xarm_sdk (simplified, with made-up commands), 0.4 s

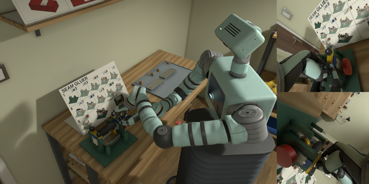R 524 -97 150, 83 -50 -24, 52 85 0, 10, tips 12 23 104, 13 53 105, 6 39 52. L 523 -94 155, 0 1 -100, -100 6 0, 9, tips 16 -25 104, 13 -55 105, 6 -38 52. Base. Camera 463 763 992, -3 -79 -61, -100 4 0
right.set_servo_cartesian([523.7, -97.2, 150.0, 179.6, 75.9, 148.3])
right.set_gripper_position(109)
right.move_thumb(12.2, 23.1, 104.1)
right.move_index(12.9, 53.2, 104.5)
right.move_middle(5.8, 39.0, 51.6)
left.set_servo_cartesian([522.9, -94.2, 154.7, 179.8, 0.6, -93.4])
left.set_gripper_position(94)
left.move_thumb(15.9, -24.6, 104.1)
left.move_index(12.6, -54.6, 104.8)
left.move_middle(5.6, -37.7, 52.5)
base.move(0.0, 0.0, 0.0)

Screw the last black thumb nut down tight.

right.set_servo_cartesian([520.3, -96.7, 150.4, 179.9, 75.8, 148.1])
right.set_gripper_position(0)
right.move_thumb(12.8, 27.6, 102.6)
right.move_index(13.5, 48.7, 103.1)
right.move_middle(5.8, 38.7, 52.5)
left.set_servo_cartesian([522.3, -94.6, 155.0, 179.8, 0.5, -93.6])
left.set_gripper_position(0)
left.move_thumb(14.6, -29.0, 102.6)
left.move_index(13.6, -49.6, 103.3)
left.move_middle(5.6, -36.9, 53.2)
base.move(-0.1, 0.0, 0.0)
